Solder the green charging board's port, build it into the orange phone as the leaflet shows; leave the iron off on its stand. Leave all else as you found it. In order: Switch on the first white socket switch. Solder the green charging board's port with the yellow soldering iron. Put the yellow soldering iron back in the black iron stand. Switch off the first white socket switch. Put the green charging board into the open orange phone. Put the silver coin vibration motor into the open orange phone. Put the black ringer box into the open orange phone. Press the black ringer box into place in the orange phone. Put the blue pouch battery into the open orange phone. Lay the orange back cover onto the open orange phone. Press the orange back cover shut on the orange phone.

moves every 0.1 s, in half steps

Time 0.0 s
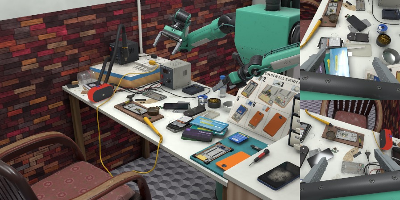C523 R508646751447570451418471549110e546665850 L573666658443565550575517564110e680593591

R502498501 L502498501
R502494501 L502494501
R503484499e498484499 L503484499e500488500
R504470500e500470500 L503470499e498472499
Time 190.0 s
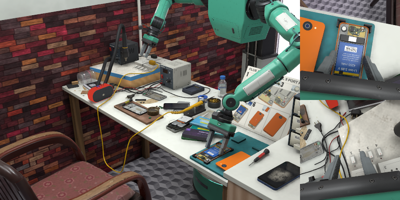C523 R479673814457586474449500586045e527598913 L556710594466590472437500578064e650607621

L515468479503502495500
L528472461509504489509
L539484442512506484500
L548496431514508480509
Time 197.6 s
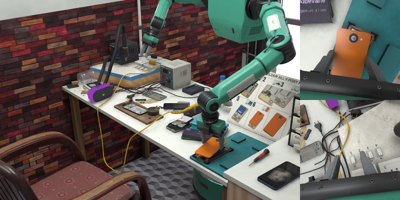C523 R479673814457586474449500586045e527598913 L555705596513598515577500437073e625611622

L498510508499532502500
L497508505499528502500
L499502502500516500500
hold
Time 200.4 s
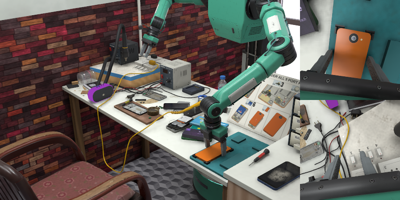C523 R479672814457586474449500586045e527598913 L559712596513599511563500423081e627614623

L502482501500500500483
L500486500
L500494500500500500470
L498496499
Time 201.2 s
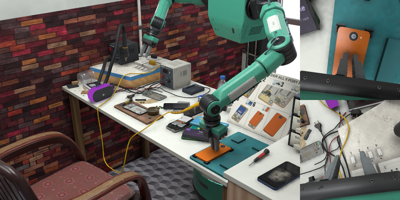C523 R479672814457586474449500586045e527598913 L558710595513599511563500423000e627613623

L498498499
hold
hold
L502502501
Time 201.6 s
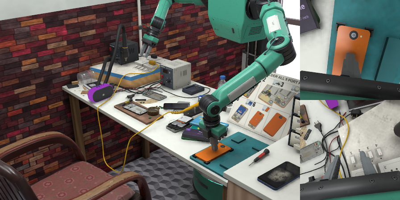C523 R479673814457586474449500586045e527598913 L558710595513599511563500423000e626613623

L502508501
L502510501
L501510503
hold
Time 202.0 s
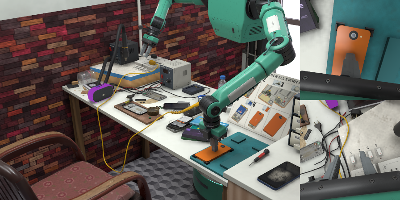C523 R479672814457586474449500586045e527598913 L558711595513599511563500423000e626614623

hold
hold
L502514501
L502518501
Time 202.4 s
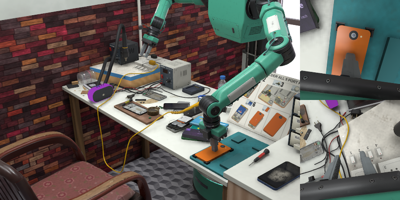C523 R479673814457586474449500586045e527598913 L558711595513599511563500423000e625614623

L502522501
L502526501
L501530503
L502532501
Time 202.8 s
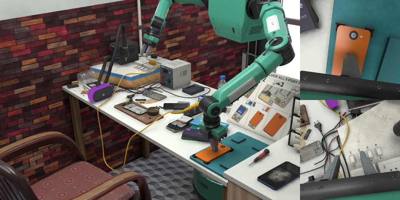C523 R479673814457586474449500586045e527598913 L558711595513599511564500423000e625614623

hold
hold
hold
L502516501
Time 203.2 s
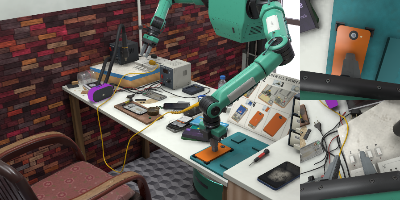C523 R479673814457586474449500586045e527598913 L558711595513599511564500423000e624614623

L502496504502500501512
L499468513
L498438527500500500532
R506496506500500500500 L499422541
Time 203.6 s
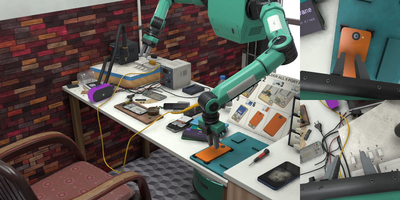C523 R478673813457586474449500586045e527598913 L557705597513598511564500423033e629610622

L498426550500500500517e526464492
L498444543e513470494
L498464527
L499482513
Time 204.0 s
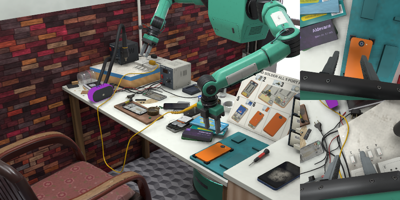C523 R479672814457586474449500586045e527598913 L556692606513599511564500423050e633604620

hold
hold
hold
hold
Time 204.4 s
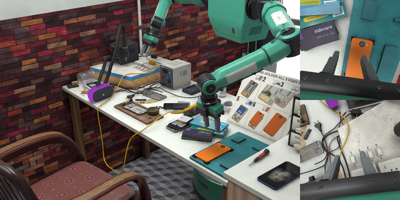C523 R479672814457586474449500586045e527598913 L556692607513598511564500423050e634604620

hold
hold
hold
hold
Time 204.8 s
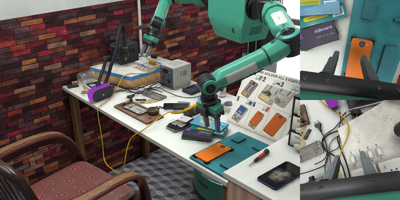C523 R479672814457587474449500586045e527598913 L556692607513598511564500423050e634604620

hold
hold
hold
hold
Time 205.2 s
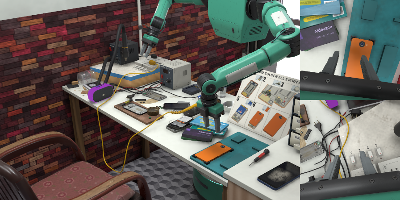C523 R479672814457586474449500586045e527598913 L556692607513598511564500423050e634604620

hold
hold
hold
hold
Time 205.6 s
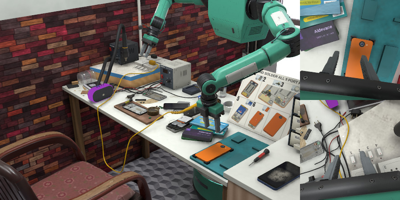C523 R479672814457586474449500586045e527598913 L556692607513598511564500423050e634604620

done
